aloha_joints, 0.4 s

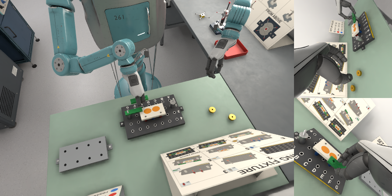R joints 52 18 -60 113 16 -101 63, 477 -46 112, 0 0 -100, 100 2 0, 15, tips 15 31 124, 23 61 126, 6 61 125. L joints 80 83 -87 121 82 -30 -29, 470 297 163, 38 5 -92, -47 87 -15, 38, tips 15 -20 124, 24 -73 125, 6 -73 125. Torso joints 307. Base. Camera 833 -79 719, -50 9 -86, 26 97 -4
[1.405, 1.445, -1.516, 2.113, 1.430, -0.522, -0.503, 0.40, 0.015, -0.020, 0.124, 0.024, -0.073, 0.125, 0.006, -0.073, 0.125, 0.914, 0.307, -1.050, 1.968, 0.284, -1.756, 1.097, 0.16, 0.015, 0.031, 0.124, 0.023, 0.061, 0.126, 0.006, 0.061, 0.125, 0.307, 0.000, 0.000, 0.000]

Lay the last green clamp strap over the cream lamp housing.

[1.405, 1.447, -1.515, 2.114, 1.432, -0.522, -0.505, 0.40, 0.015, -0.020, 0.124, 0.024, -0.073, 0.125, 0.006, -0.073, 0.125, 1.021, 0.010, -1.095, 1.648, 0.235, -1.730, 1.095, 0.01, 0.016, 0.045, 0.120, 0.022, 0.052, 0.123, 0.006, 0.054, 0.122, 0.306, 0.000, 0.000, 0.000]
